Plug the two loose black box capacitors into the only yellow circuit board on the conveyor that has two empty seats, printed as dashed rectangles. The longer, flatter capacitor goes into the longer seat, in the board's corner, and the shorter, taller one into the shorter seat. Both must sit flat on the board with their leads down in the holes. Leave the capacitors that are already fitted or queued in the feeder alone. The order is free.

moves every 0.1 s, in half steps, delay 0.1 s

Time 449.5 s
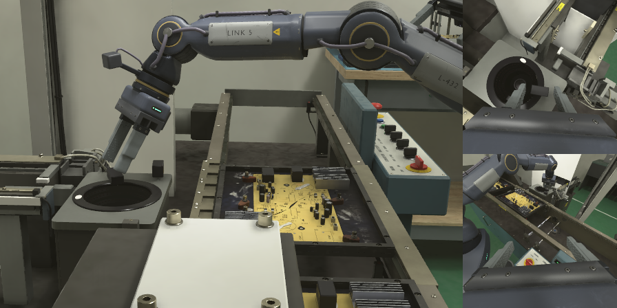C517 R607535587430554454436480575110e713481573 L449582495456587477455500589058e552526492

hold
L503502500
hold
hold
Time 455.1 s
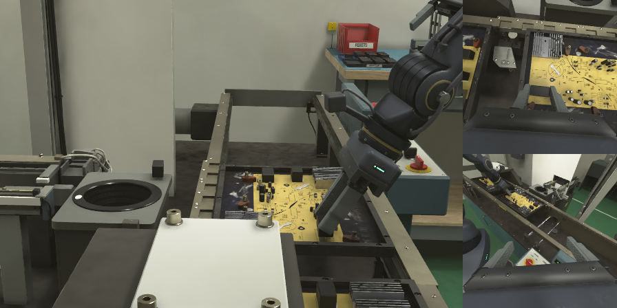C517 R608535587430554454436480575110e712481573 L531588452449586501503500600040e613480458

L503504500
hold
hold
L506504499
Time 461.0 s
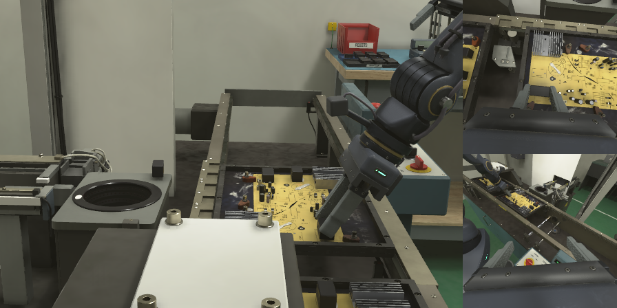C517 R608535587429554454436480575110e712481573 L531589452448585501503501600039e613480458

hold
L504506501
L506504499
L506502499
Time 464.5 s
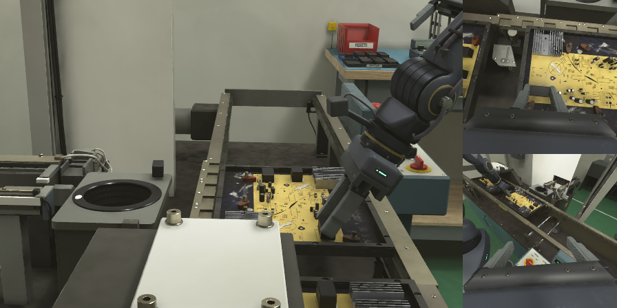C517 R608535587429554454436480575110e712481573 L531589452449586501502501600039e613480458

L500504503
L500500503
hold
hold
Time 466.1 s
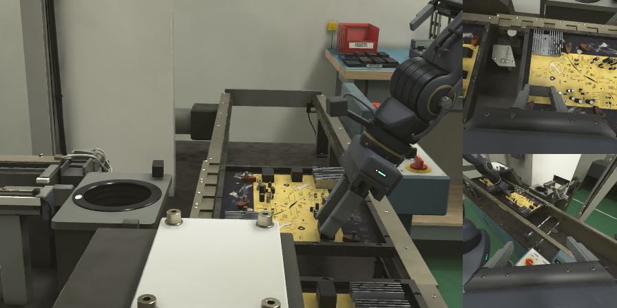C517 R608535587430554454436480575110e712481573 L531589452449586501502500600039e613480458

hold
L502502501
L502504501
L502506501
L502508501
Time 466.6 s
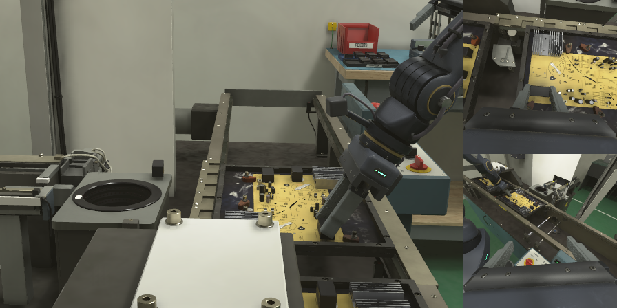C517 R608535587430554454436480575110e712481573 L531589452449586501502500600039e613480458

hold
hold
L502504501
L503502500
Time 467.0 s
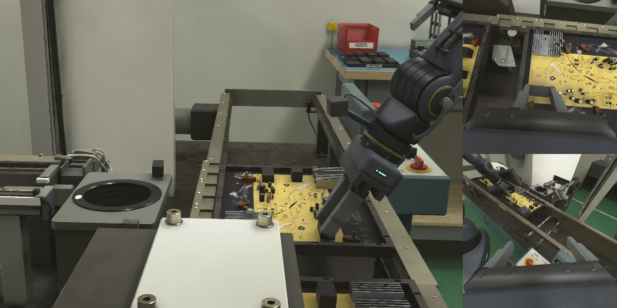C517 R608535587429554454436480575110e712481573 L531589452448586501502501600039e613480458

hold
hold
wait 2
L500504500
L500506500
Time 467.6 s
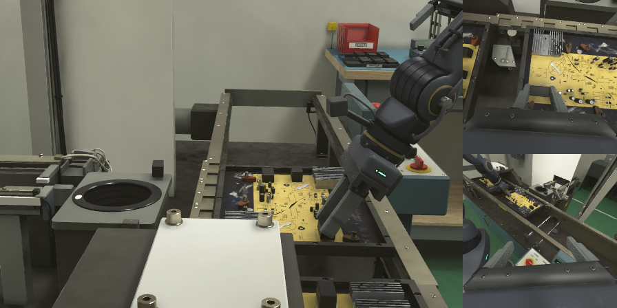C517 R608535587430554454436480575110e712481573 L531589452449586501503500600039e613480458

hold
hold
L502504501
L502502501
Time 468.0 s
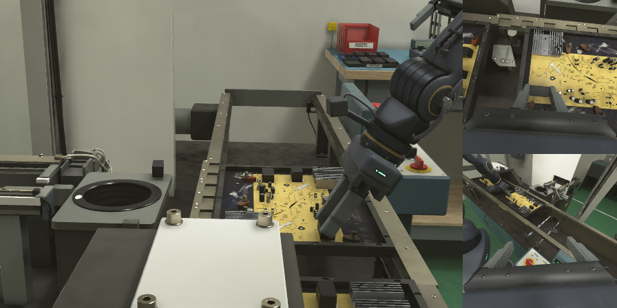C517 R608535587429554454436480575110e712481573 L531589452449586501502500600039e613480458

hold
hold
hold
L502504501
L502506501
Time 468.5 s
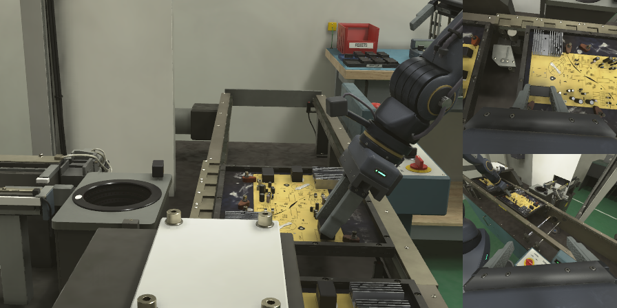C517 R608535587430554454436480575110e712481573 L531589452449586501502500600039e613480458

hold
hold
L500504500
L500502500
hold
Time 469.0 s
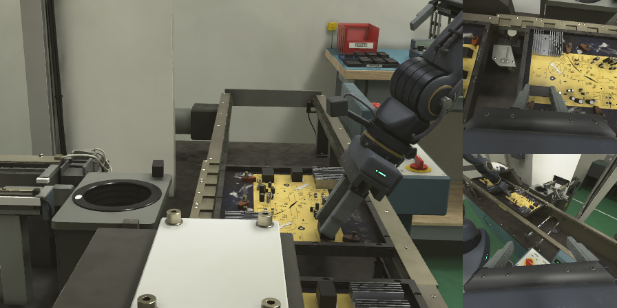C517 R608535587430554454436480575110e712481573 L531589452449586501503500600039e613480458

hold
hold
L502504501
L502506501
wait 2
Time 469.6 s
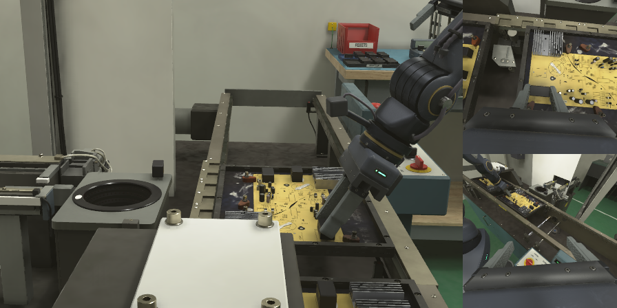C517 R608535587429554454436480575110e712481573 L531589452449586501502501600039e613480458

L502504501
L500502503
hold
hold
hold
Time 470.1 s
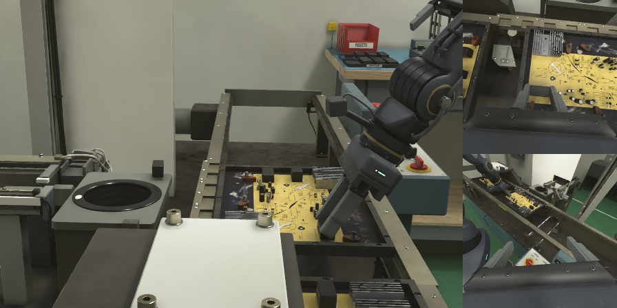C517 R608535587430554454436480575110e712481573 L531589452449586501502500600039e613480458

L502504501
hold
L502506501
hold
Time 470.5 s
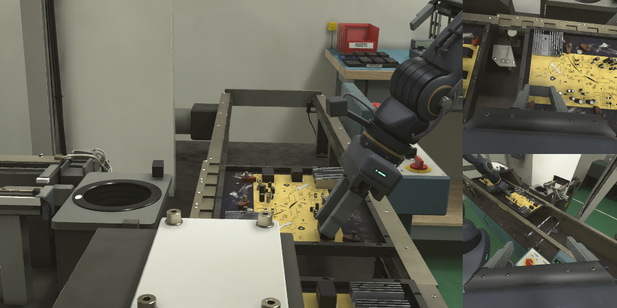C517 R608535587429554454436480575110e712481573 L531589452449586501502501600039e613480458

L500508503
hold
hold
L502504504
L502500504
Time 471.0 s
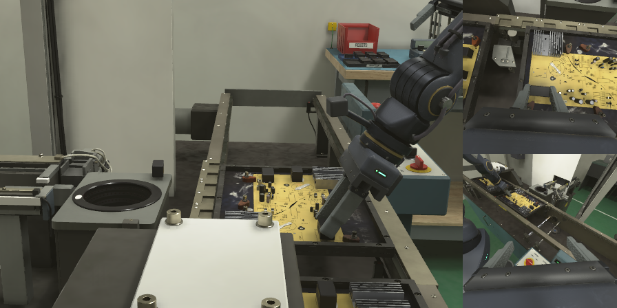C517 R608535587429554454436480575110e712481573 L531589452449586501502501600039e613480458

hold
hold
hold
L502502501
L502504501
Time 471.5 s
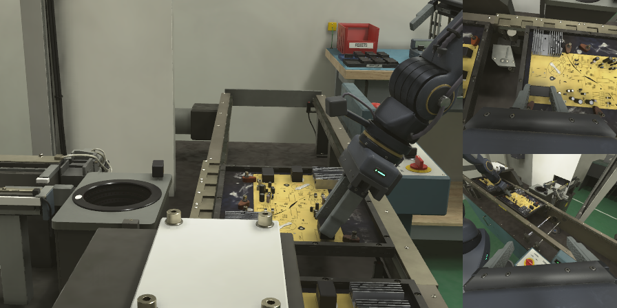C517 R608535586430554454436480575110e712481573 L531589452449586501502500600039e613480458

L502506501
hold
hold
L502504501
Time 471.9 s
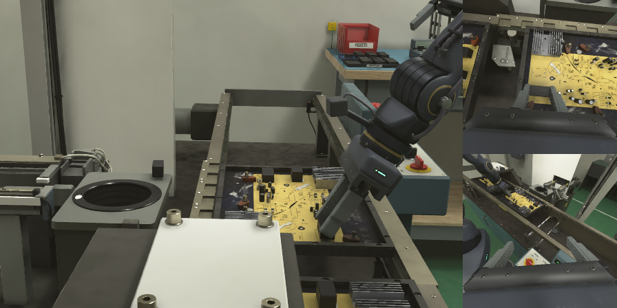C517 R608535587429554454436480575110e712481573 L531589452449586501502501600039e613480458

L503502500
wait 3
L502504501
L502506501
hold
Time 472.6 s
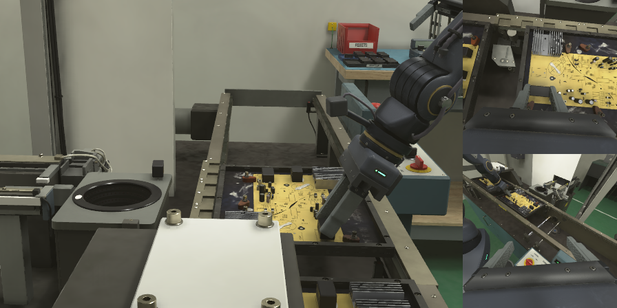C517 R608535587430554454436480575110e712481573 L531589452449586501503500600039e613480458

L502508501
hold
hold
L501504498
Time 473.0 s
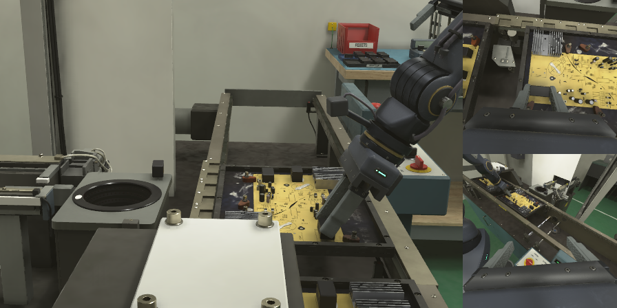C517 R608535587429554454436480575110e712481573 L531589452448586501503501600039e613480458

L501502498
hold
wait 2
L502504501
L502506501
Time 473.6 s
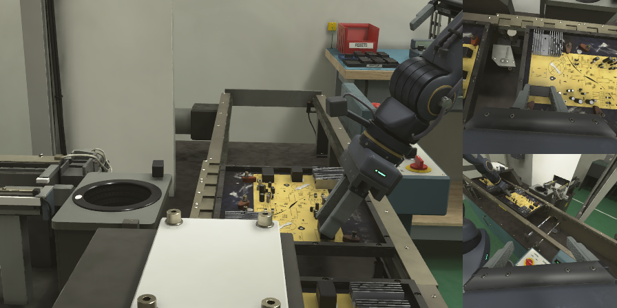C517 R608535587430554454436480575110e712481573 L531589452449586501503500600039e613480458

hold
hold
L503504500
L503502500
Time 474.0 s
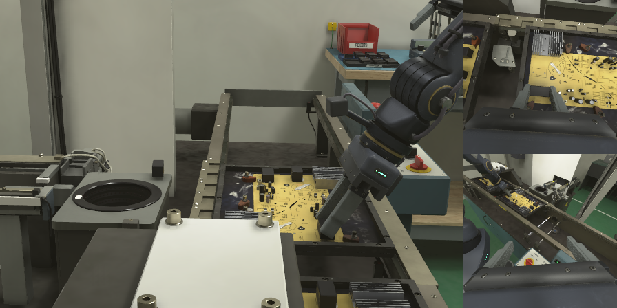C517 R608535587429554454436480575110e712481573 L531589452449586501503501600039e613480458

hold
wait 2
L503504500
L503506500
hold
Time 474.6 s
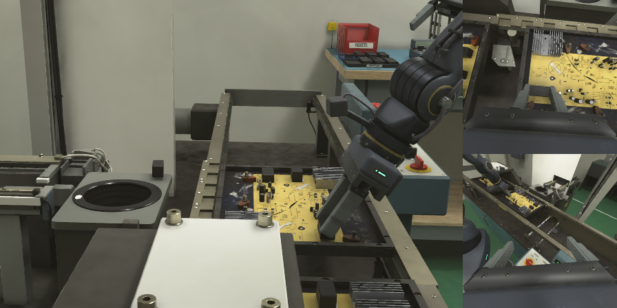C517 R608535587430554454436480575110e712481573 L531589452449586501503500600039e613480458

hold
hold
L503502500
hold
hold
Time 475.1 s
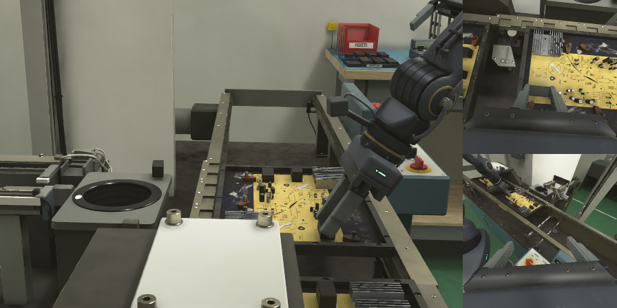C517 R608535587430554454436480575110e712481573 L531589452449586501503500600039e613480458

hold
L503504500
L503506500
hold
L503508500
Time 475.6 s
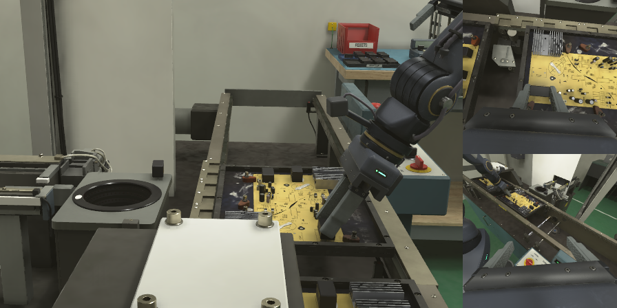C517 R608535587430554454436480575110e712481573 L531589452449586501503500600039e613480458

hold
hold
L502504501
L502502501
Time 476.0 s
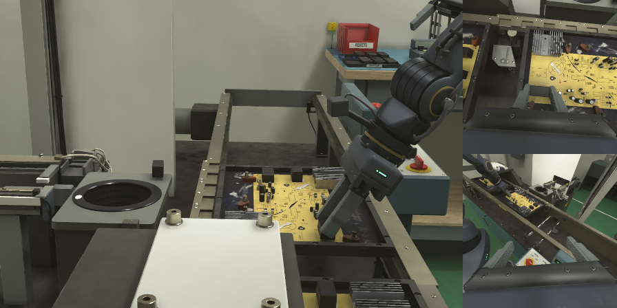C517 R608535587429554454436480575110e712481573 L531589452448586501503501600039e613480458

hold
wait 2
L502504501
L502506501
hold
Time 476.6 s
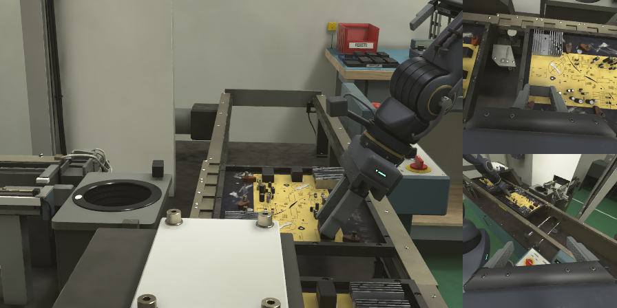C517 R608535587430554454436480575110e712481573 L531589452449586501502500600039e613480458

hold
L502504501
L502502501
hold
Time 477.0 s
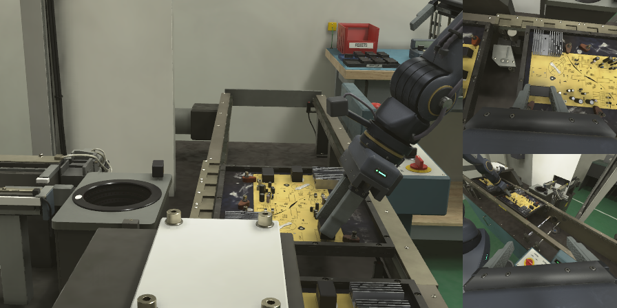C517 R608535587430554454436480575110e712481573 L531589452449586501502501600039e613480458

hold
hold
L502504501
L502506501
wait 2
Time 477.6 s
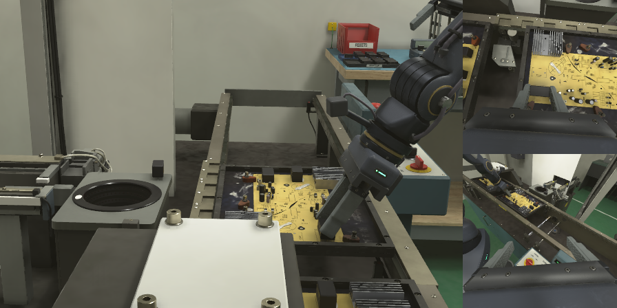C517 R608535587429554454436480575110e712481573 L531589452449586501502500600039e613480458

L500504500
L499502502
hold
hold
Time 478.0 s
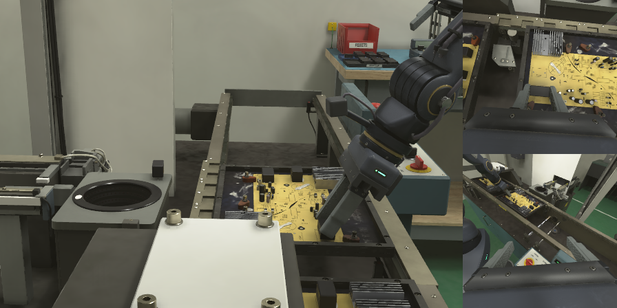C517 R608535587430554454436480575110e712481573 L531589452449586501502500600039e613480458

hold
L502502501
L502504501
L502506501
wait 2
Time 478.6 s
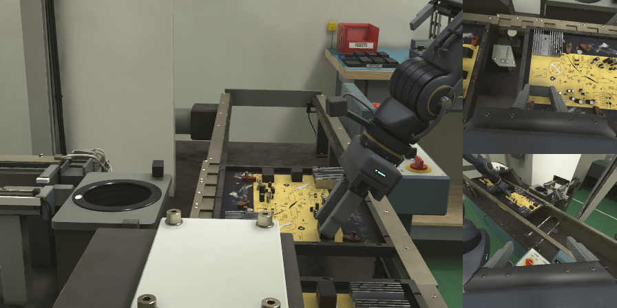C517 R608535587429554454436480575110e712481573 L531589452449586501502501600039e613480458

L500504503
L499502502
hold
hold
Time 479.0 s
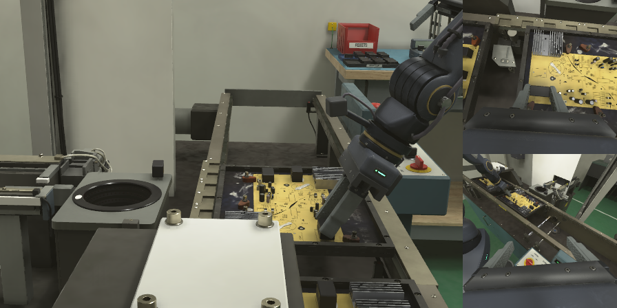C517 R608535587430554454436480575110e712481573 L531589452449586501502500600039e613480458

hold
hold
L502498501
L502502501
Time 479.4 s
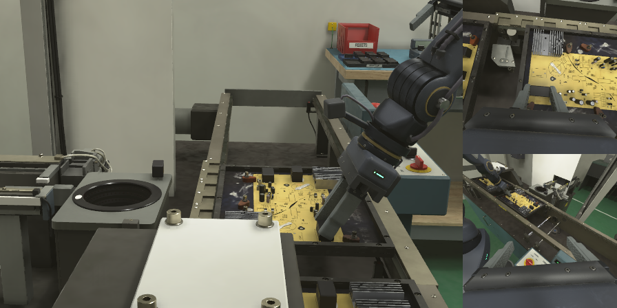C517 R608535586430554454436480574110e712481573 L531590452449586501502500600039e612481458

L502504501
L502504501
hold
hold
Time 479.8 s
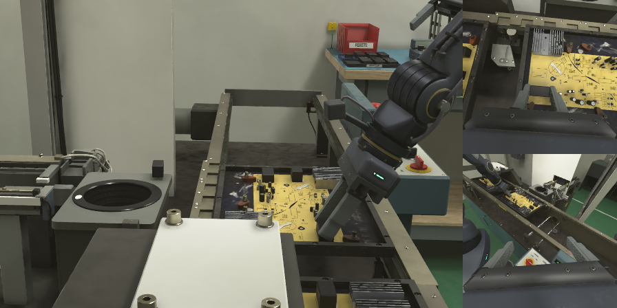C517 R608535587429554454436480575110e712481573 L531590452449586501502500600039e611481458

L501500498
hold
hold
hold
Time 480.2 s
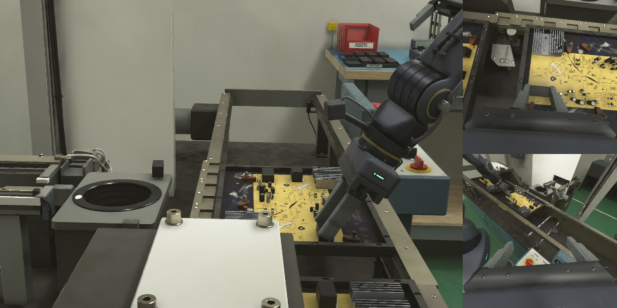C517 R608535587430554454436480575110e712481573 L531590452449586501502500600039e612481458

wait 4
L501498498500500500510
L501498498500500500507
hold
hold
hold
